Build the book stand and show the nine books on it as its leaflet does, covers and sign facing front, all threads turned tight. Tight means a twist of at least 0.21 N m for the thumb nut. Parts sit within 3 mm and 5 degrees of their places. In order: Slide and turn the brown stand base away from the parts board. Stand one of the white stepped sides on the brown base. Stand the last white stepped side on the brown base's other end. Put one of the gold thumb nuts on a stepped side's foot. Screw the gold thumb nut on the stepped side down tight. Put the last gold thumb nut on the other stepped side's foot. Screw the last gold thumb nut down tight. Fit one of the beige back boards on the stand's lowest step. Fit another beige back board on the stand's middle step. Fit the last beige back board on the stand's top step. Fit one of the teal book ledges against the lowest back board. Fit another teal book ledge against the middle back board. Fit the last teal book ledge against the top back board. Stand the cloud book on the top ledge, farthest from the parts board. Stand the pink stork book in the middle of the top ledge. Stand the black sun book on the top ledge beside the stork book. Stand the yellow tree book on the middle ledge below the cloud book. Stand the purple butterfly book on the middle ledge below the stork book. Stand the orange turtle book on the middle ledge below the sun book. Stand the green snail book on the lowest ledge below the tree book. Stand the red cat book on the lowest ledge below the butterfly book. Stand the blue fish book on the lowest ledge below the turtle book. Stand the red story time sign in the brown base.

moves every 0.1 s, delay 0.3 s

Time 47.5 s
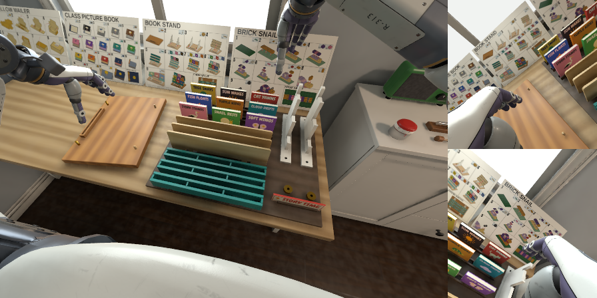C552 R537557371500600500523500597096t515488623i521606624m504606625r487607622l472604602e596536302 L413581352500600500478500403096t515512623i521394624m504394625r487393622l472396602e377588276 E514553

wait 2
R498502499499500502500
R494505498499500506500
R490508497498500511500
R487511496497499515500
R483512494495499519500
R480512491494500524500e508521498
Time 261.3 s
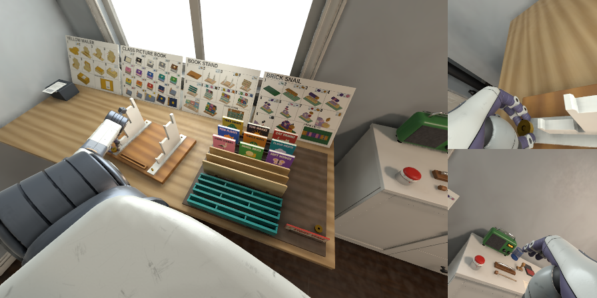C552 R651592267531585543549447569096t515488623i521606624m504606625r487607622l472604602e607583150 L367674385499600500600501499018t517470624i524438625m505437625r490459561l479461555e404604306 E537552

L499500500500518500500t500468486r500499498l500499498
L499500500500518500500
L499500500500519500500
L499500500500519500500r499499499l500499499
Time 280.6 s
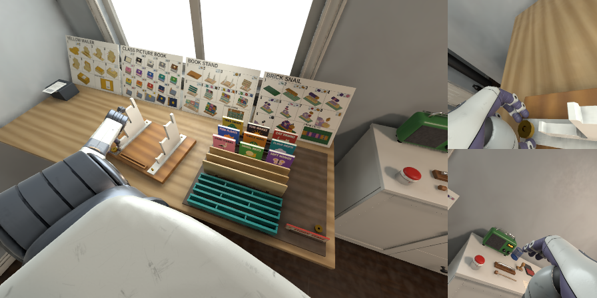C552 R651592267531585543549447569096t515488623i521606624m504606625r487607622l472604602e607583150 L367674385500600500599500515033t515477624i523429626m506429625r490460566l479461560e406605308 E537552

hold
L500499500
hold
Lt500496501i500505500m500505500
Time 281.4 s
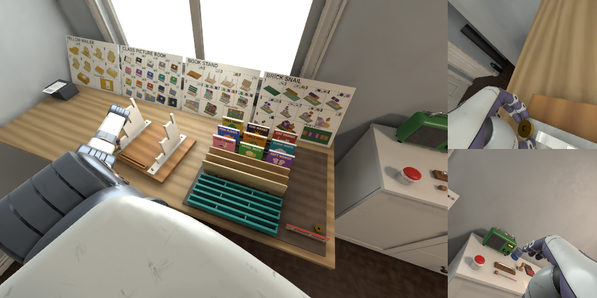C552 R651592267531585543549447569096t515488623i521606624m504606625r487607622l472604602e607583150 L367674385500600500593500536029t515475624i523432626m506432626r490460566l479461560e412604317 E537552

Lt500499499i500502499m500502499
L500500500500502500500t501487496i499506498m500507497r500500499l500500499
L500500500500508500500t503475491i498512496m500513494r500500497l501500497
L501500500500515500500t504467486i497517494m499517492
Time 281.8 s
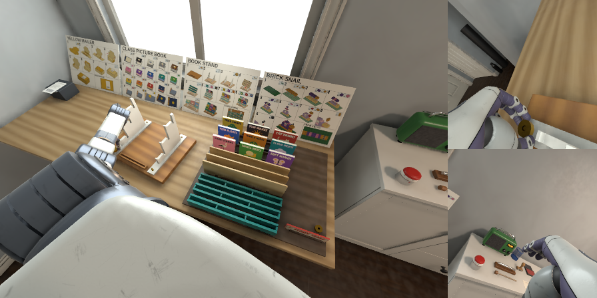C552 R651592267531585543549447569096t515488623i521606624m504606625r487607622l472604602e607583150 L367674385500600500593501536021t515472625i524437626m506435626r490460566l479461560e412603317 E537552

L500499500500519500500r500500497l501499497
L500499500500520500500t502468487i498517494r500500497
L500499500500520500500t499475491i499514495m501513495l500500498
L500499500500520500500m501512495r500500497l500500498e483496480
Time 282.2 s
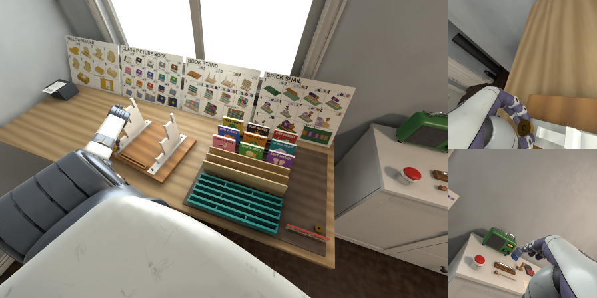C552 R651592267531585543549447569096t515488623i521606624m504606625r487607622l472604602e607583150 L367674385499600499597501524018t517470624i523437625m505437625r490460563l479461557e410604313 E537552

L500499500500520500500t497471488i498516494m501513494l500500498
L500499501501519500500t495468486i497518493m500514493r500499497l500499498
L500499501501515499500t493468486m500513494l500499498
L501499501500510499500m500512494l500499498
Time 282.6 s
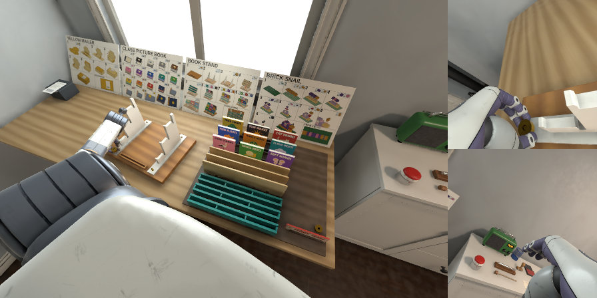C552 R651592267531585543549447569096t515488623i521606624m504606625r487607622l472604602e607583150 L367674385499600499600501497017t521470624i524437625m505439625r490460560l479460554e404605305 E537552

L501499501500508500500t490469486r500499499
L501499502500507500500
L501499501500507500500t488469486r499499499l500499499
L501499501500508500500
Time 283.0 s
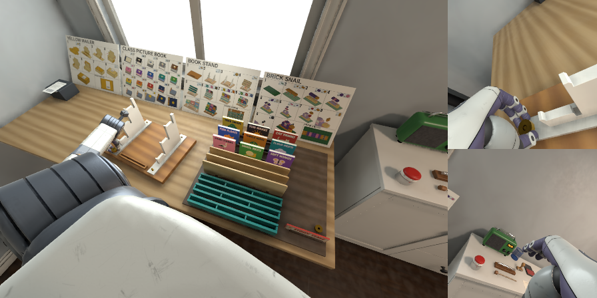C552 R651592267531585543549447569096t515488623i521606624m504606625r487607622l472604602e607583150 L367674385500600499598500479016t524469624i523437626m505440625r490459557l478459552e400603300 E537552

L501499501500508500500t487469486r499499499
L500500500500497500500
Lt485469486r500499500
hold
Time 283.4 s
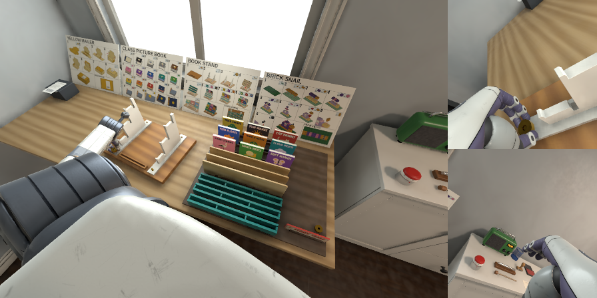C552 R651592267531585543549447569096t515488623i521606624m504606625r487607622l472604602e607583150 L367674385499600499595500470016t524469624i523437626m505440625r490458556l478458551e399603298 E537552

hold
hold
L500500500500499500500t494484495i500509497m501507497
L500500500500496500500t500499500i500500501m500501500
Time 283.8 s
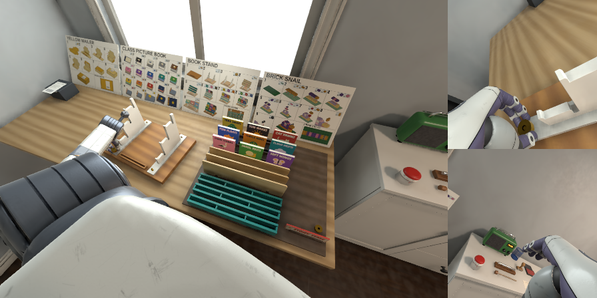C552 R651592267531585543549447569096t515488623i521606624m504606625r487607622l472604602e607583150 L367674385499600499597500475016t522469624i523437626m505439625r490457556l478458551e399603299 E537552

L500500500500494500500t500502500i500498500m500498500
L501500500500493500500t499503500i499496500m500496500
Lt497507500i500493499m500492500r500501502l500501501
Lt494506500m501491500r500500504l501503503
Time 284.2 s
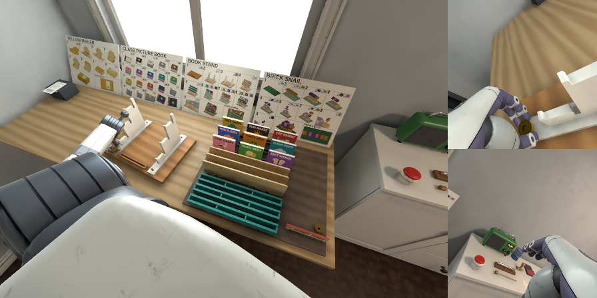C552 R651592267531585543549447569096t515488623i521606624m504606625r487607622l472604602e607583150 L367674385499600499598500479019t523471624i523436626m505438625r490457556l478458551e400603300 E537552

Li501497500m501494500r500501503l500501504
Lt496501500m501498500r500502506l500501503
Ll501501505
Lt498499500m500501500r500501505
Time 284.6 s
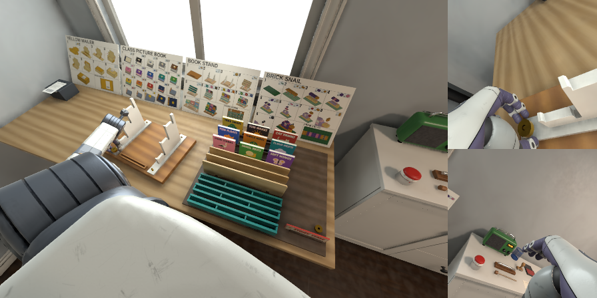C552 R651592267531585543549447569096t515488623i521606624m504606625r487607622l472604602e607583150 L367674385499600499599500484033t519477624i523429625m506429625r490458559l478460553e401604301 E537552

Lr500500502l501500504
L500494500r500500502l500500502
L499484500
L503471499500501500500t500503500i500498500m500497500
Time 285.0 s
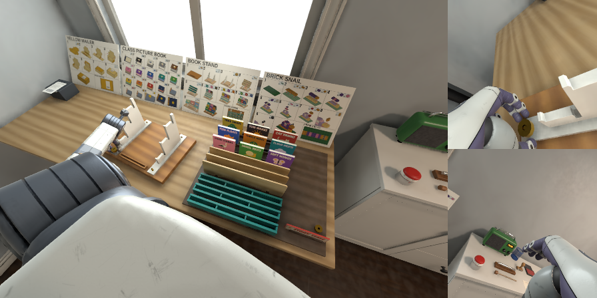C552 R651592267531585543549447569096t515488623i521606624m504606625r487607622l472604602e607583150 L367674385499600499599500484034t516477624i524429626m506429625r490460565l479461558e401604301 E537552

L509462496500503500500
L521464491500508500500m500498500
L536476485500515500500e485495472
L548490480499519499500e488498469
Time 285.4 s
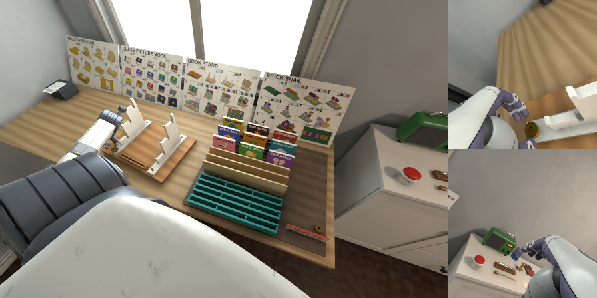C552 R651592267531585543549447569096t515488623i521606624m504606625r487607622l472604602e607583150 L368667385499600499599501483036t515478624i524428626m506428625r490460566l479461560e399602299 E537552

L553498479499521499500e492500471
L554501479500521499500e495502473
L553502479500521499500e496501476
L553502478500521499500e496499480
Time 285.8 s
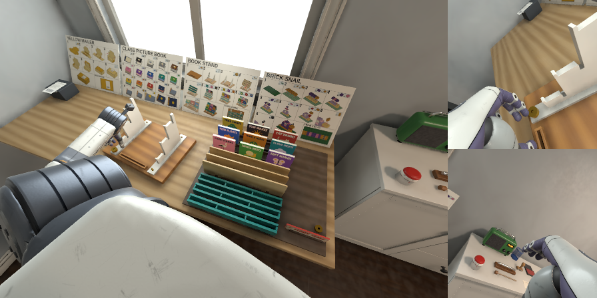C552 R651592267531585543549447569096t515488623i521606624m504606625r487607622l472604602e607583150 L383658379499600500593501464038t515480624i524427626m506427625r490460566l479461560e393600289 E537552

L553502478500521500500e497498484
L553502479500521500500e497499487
L554502479499521499500e498499491
L552502479499520499500e498498494
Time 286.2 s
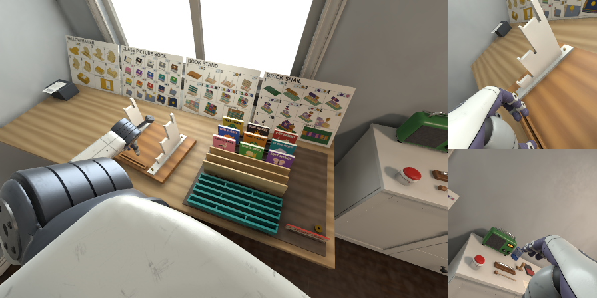C552 R651592267531585543549447569096t515488623i521606624m504606625r487607622l472604602e607583150 L404658371499600500579501438038t515480624i524427626m506427625r490460566l479461560e392600279 E537552

L552501480500521499500e499498497
L553501479500521499500e499499500
L552501479500521500500e500500504
L552501479500521500500e502502507
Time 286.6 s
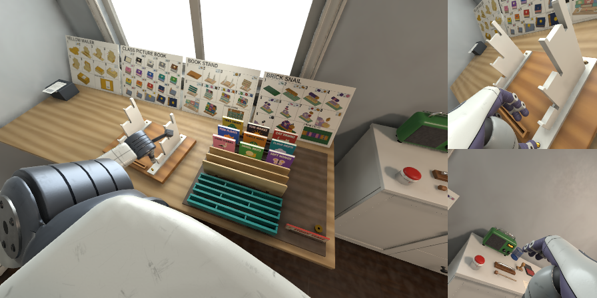C552 R651592267531585543549447569096t515488623i521606624m504606625r487607622l472604602e607583150 L425659363499600500558500419038t515480624i524427626m506427625r490460566l479461560e391600276 E537552

L553501479500521499500e504503509
L553501479499521499500e506506511
L553501479499520499500e508508514
L552501480500520499500e511511515
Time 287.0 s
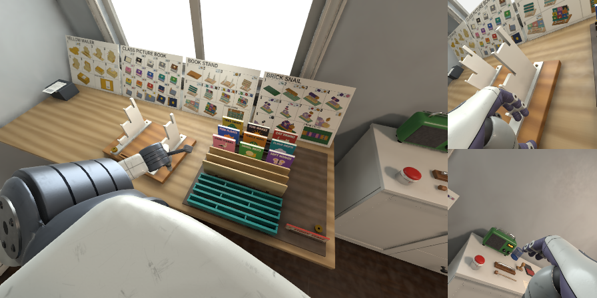C552 R651592267531585543549447569096t515488623i521606624m504606625r487607622l472604602e607583150 L446659355499600500532501405038t515480624i524427626m506427625r490460566l479461560e391600277 E537552

L552501480500521499500e513512514
L553501479500521499500e516515514
L552501479500521500500e519517514
L552501479500521500500e522519514
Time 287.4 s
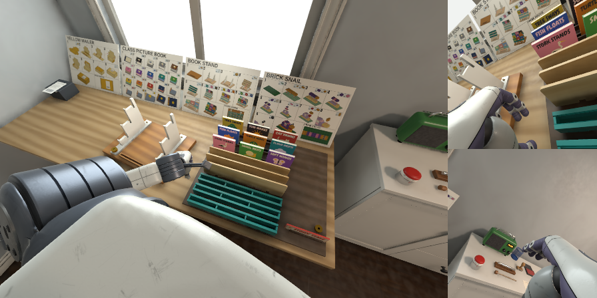C552 R651592267531585543549447569096t515488623i521606624m504606625r487607622l472604602e607583150 L467659347500600501504501400038t515480624i524427626m506427625r490460566l479461560e394603282 E537552

L552501479499520499500e524519514
L553501479499520499500
L553501479500521499500
L552501479500521499500
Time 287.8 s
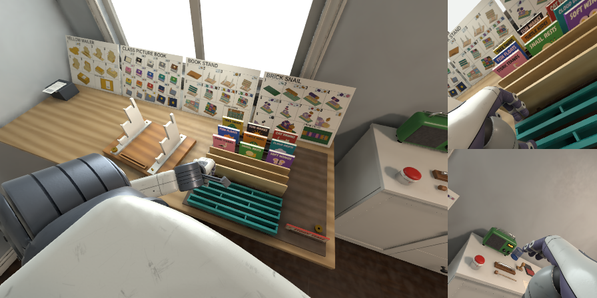C552 R651592267531585543549447569096t515488623i521606624m504606625r487607622l472604602e607583150 L489660339499600501475501403038t515480624i524427626m506427625r490460566l479461560e402610288 E537552

L552501479500521499500
L553500479499521500500
L553501479499521500500
L553501479500520499500e539512515
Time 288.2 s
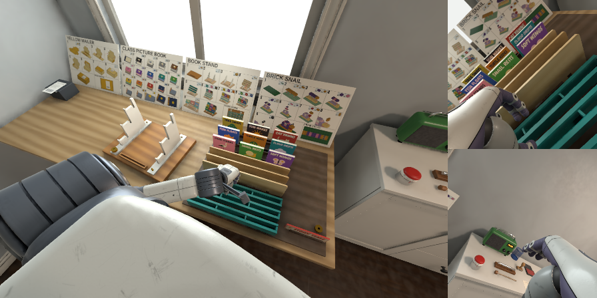C552 R651592267531585543549447569096t515488623i521606624m504606625r487607622l472604602e607583150 L510660331500600500449500414038t515480624i524427626m506427625r490460566l479461560e413618293 E537552

L553501479500520499500
L552500479500520499500
L551500479499521500500
L552501479500521500500
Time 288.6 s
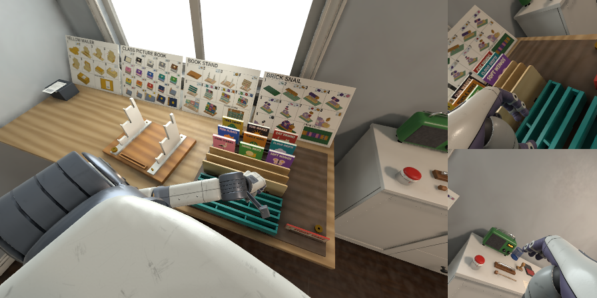C552 R651592267531585543549447569096t515488623i521606624m504606625r487607622l472604602e607583150 L531661322500600500427500432038t515480624i524427626m506427625r490460566l479461560e429625298 E537552

L552501480500521499500
L552501479499521499500
L551500479499520499500
L552500479500520500500
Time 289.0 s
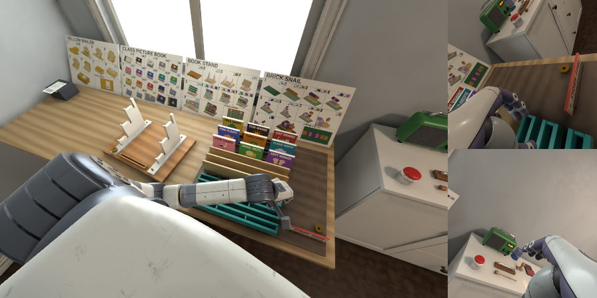C552 R651592267531585543549447569096t515488623i521606624m504606625r487607622l472604602e607583150 L552661314500600500410500456038t515480624i524427626m506427625r490460566l479461560e446628304 E537552

L553501479500520500500
L551504480500520500500
L547511482499518499500
L535517486499514499500
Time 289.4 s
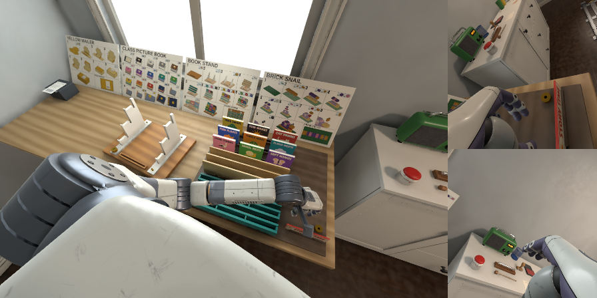C552 R651592267531585543549447569096t515488623i521606624m504606625r487607622l472604602e607583150 L573661306500600500401500483038t515480624i524427626m506427625r490460566l479461560e466627308 E537552

L519521492500508499500
L506517497
L500510500
hold
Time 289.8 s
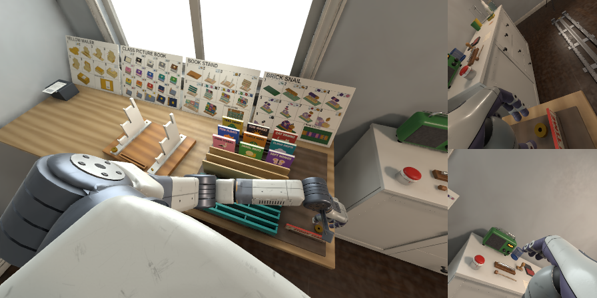C552 R651592267531585543549447569096t515488623i521606624m504606625r487607622l472604602e607583150 L590666300500600500400500506038t515480624i524427626m506427625r490460566l479461560e484622309 E537552

hold
hold
L500508500
L500516499
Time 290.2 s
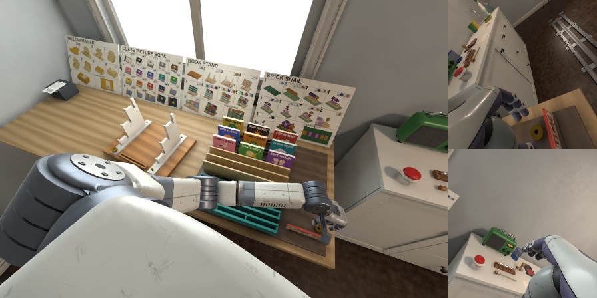C552 R651592267531585543549447569096t515488623i521606624m504606625r487607622l472604602e607583150 L591670300500600500400500507038t515480624i524427626m506427625r490460566l479461560e485623308 E537552

L500521498
L500520499t500495500i500506500m500505500
L500518499
L500515500t500495500i500506500m500505500
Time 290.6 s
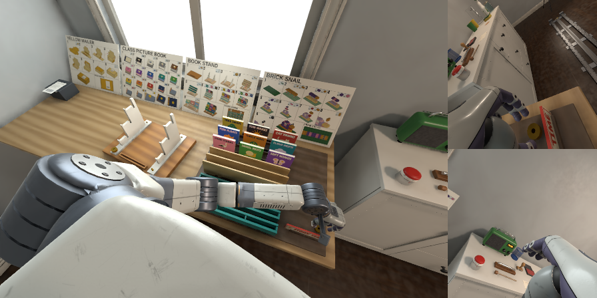C552 R651592267531585543549447569096t515488623i521606624m504606625r487607622l472604602e607583150 L591674299500600500400500507038t515480624i524427626m506427625r490460566l479461560e485623307 E537552

L500508500t500496500i500506500m500505500
Lt500496500i500506500m500505500
Lt500496500i500506500m500505500
Lt500501500i500501499m500505500
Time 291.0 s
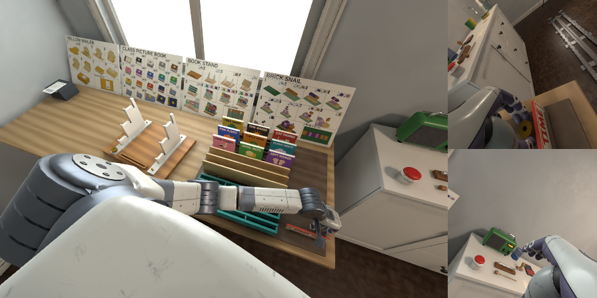C552 R651592267531585543549447569096t515488623i521606624m504606625r487607622l472604602e607583150 L591680299500600500400500507027t515475624i524434626m506432625r490460566l479461560e486624305 E537552

Lt500497499i499503499m500501499
Lt501491498i499505499m500501499r500500498l500500499
Lt501487497i499506498m500502498r500500497l501500497
Lt501489497i499506498m500504498r500500497
